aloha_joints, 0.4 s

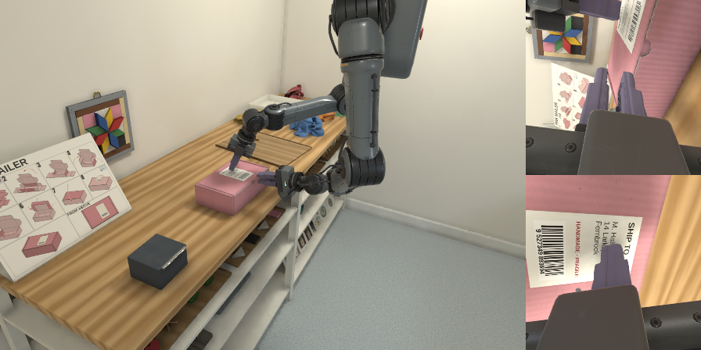R joints 8 7 -40 83 0 -66 -60, 471 -30 947, 37 8 -93, 91 19 37, 0. L joints -13 11 -66 75 60 12 -67, 325 35 963, 97 -14 -18, -18 3 -98, 14. Torso joints 770. Base. Camera -68 1106 1586, 30 -83 -47, -93 -36 3
[-0.223, 0.196, -1.147, 1.302, 1.048, 0.205, -1.176, 0.15, 0.147, 0.119, -0.703, 1.451, -0.007, -1.147, -1.050, 0.00, 0.770, 0.000, 0.000, 0.000]

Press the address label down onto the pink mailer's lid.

[-0.267, 0.423, -1.167, 1.553, 1.079, 0.146, -1.166, 0.55, 0.118, 0.142, -0.755, 1.452, 0.038, -1.113, -1.039, 0.00, 0.770, 0.000, 0.000, 0.000]
